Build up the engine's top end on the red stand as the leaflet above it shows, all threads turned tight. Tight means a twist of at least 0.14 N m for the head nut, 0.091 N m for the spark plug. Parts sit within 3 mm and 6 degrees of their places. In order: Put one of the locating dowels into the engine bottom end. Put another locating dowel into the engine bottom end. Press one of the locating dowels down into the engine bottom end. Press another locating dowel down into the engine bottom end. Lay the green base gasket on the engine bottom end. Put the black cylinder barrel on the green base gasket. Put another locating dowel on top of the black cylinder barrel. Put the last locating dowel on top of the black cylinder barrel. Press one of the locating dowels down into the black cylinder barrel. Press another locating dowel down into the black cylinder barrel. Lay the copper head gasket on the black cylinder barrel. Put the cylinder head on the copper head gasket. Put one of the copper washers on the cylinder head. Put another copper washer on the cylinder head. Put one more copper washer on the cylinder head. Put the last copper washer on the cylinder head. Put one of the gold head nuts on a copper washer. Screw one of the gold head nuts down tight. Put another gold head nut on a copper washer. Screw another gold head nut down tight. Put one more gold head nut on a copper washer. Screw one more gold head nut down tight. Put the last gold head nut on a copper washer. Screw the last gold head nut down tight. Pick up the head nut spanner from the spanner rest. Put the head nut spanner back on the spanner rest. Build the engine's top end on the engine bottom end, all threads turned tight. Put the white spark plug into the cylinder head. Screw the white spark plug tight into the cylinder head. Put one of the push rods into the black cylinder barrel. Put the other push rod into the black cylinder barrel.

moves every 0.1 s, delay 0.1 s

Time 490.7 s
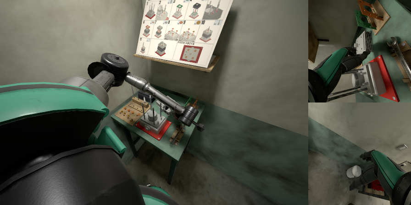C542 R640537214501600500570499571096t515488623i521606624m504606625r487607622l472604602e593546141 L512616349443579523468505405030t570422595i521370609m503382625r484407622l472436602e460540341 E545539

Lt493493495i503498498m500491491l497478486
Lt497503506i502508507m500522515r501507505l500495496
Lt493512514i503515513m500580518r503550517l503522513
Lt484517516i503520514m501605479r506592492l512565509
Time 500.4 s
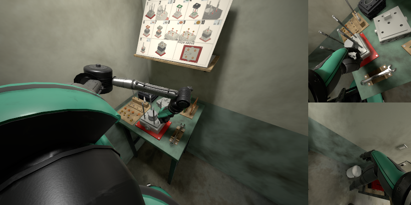C542 R640537214501600501570499571096t515488623i521606624m504606625r487607622l472604602e593546142 L515615337519598488580478444000t532422595i529389621m505460564r490462559l478463555e445547339 E545539

L502504500e494496499
L502503500
L502501500i501506502
L502501499
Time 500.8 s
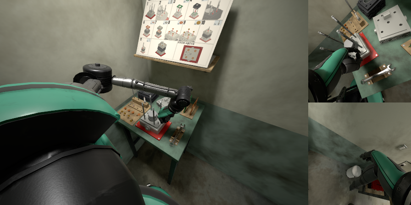C542 R640537214501600500570499571096t515488623i521606624m504606625r487607622l472604602e593546142 L515615336520597486580476445000t532422595i529389621m505460564r490462559l478463555e445546339 E545539

L504501500
L504500500i500507503
L503498500
L501496499
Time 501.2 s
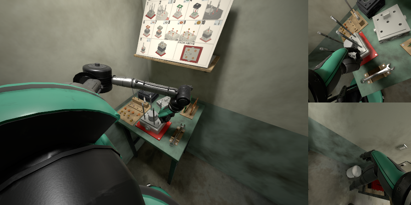C542 R640537214501600500570499571096t515488623i521606624m504606625r487607622l472604602e593546142 L516615336521597485580474445000t532422595i529388621m505460564r490462559l478463555e445546339 E545539

L500491500i500506502
L498486501
L496484501i500497498
L496487500i500496498
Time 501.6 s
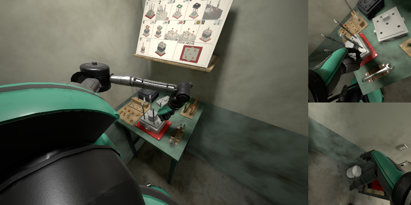C542 R640537214501600500570499571096t515488623i521606624m504606625r487607622l472604602e593546141 L515610336522596484579473445000t532422595i529395623m505460564r490462559l478463555e443545338 E545539

L498492500i500496498
hold
hold
hold
hold
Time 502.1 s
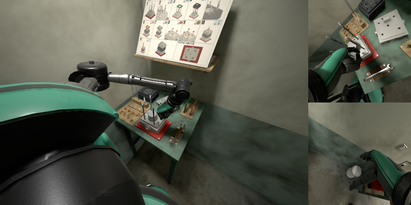C542 R640537214501600500570499571096t515488623i521606624m504606625r487607622l472604602e593546141 L515608336522596484579473445000t532422595i529390621m505460564r490462559l478463555e442544338 E545539

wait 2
L498499496
L496498491
L492498487
L490500485
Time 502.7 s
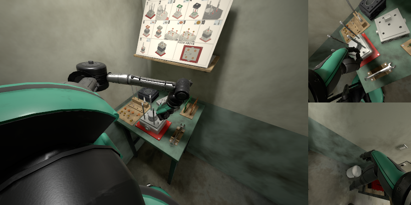C542 R640537214501600500570499571096t515488623i521606624m504606625r487607622l472604602e593546141 L514607334522596484579473445000t532422595i529390621m505460564r490462559l478463555e441544338 E545539

L489504487
L491507491
L495508496
L499506499
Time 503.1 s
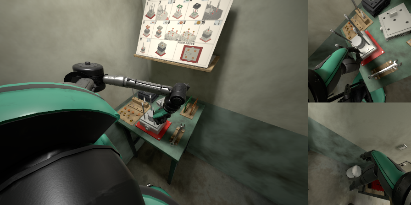C542 R640537214501600500570499571096t515488623i521606624m504606625r487607622l472604602e593546142 L510609329522596484579473445000t532422595i529390621m505460564r490462559l478463555e438544337 E545539

hold
hold
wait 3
L500501500
L500503500
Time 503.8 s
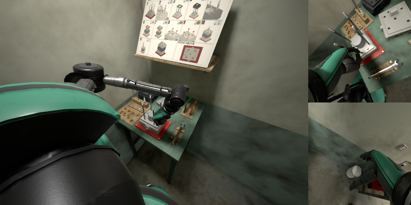C542 R640537214501600500570499571096t515488623i521606624m504606625r487607622l472604602e593546141 L510610329522596484579473445000t532422595i529390621m505460564r490462559l478463555e438545337 E545539

L500505500500501500500
L500505500
L500506500
L501506499
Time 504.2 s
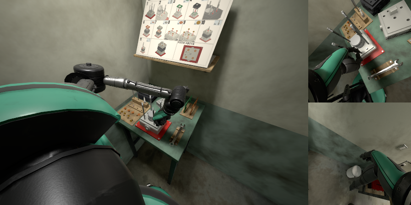C542 R640537214501600500570499571096t515488623i521606624m504606625r487607622l472604602e593546141 L510612329522596483579473444000t532422595i529390621m505460564r490462559l478463555e438545337 E545539

L501507499500500500500i499501501
L501506499
L500505499
hold
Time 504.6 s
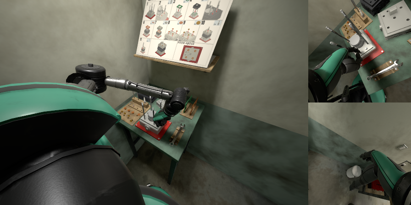C542 R640537214501600500570499571096t515488623i521606624m504606625r487607622l472604602e593546142 L510613329521597485579474444000t532422595i529389621m505460564r490462559l478463555e439546338 E545539

Li499502501
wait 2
L500505499i499503501
L499506499
L499507499
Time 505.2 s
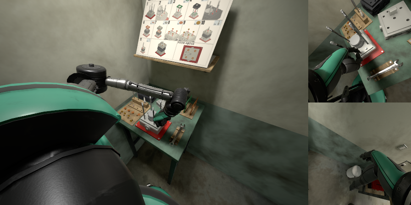C542 R640537214501600500570499571096t515488623i521606624m504606625r487607622l472604602e593546142 L510613329520597486579475444000t532422595i529389621m505460564r490462559l478463555e440546338 E545539

L499508498
L499509498i498502501
hold
hold
